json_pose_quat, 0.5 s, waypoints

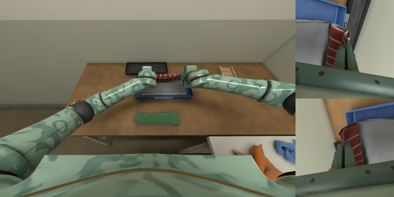R 594 -221 102, 78 -1 -63, -63 -2 -78, 3. L 590 5 100, 78 1 -63, 63 0 78, 3. Base. Head 0 58. Camera 141 0 546, 53 0 -85, 0 -100 0
{"right": {"position": [0.594, -0.221, 0.102], "rotation": [0.300, -0.643, 0.632, -0.311], "gripper": 0.003}, "left": {"position": [0.590, 0.005, 0.100], "rotation": [0.302, 0.637, 0.639, 0.309], "gripper": 0.003}, "base": [0.000, 0.000, 0.000], "head": [0.002, 1.012]}

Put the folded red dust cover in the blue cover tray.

{"right": {"position": [0.563, -0.222, 0.082], "rotation": [0.282, -0.651, 0.641, -0.293], "gripper": 0.002}, "left": {"position": [0.560, 0.006, 0.081], "rotation": [0.285, 0.646, 0.647, 0.290], "gripper": 0.001}, "head": [0.003, 1.012]}
